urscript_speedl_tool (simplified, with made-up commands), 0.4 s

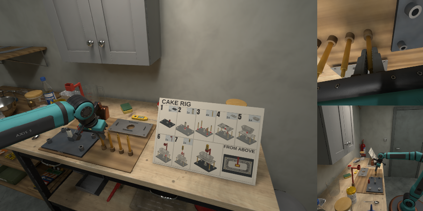R -306 527 641, 8 94 32, -97 0 24, 11. Base. Camera 611, -2 49 87, 100 5 0

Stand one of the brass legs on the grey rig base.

speedl(in_tool([-0.056, 0.132, -0.062, 0.00, 0.00, 0.00]), a=5)
rq_move(255)
set_base([0.000, 0.000, 0.000])
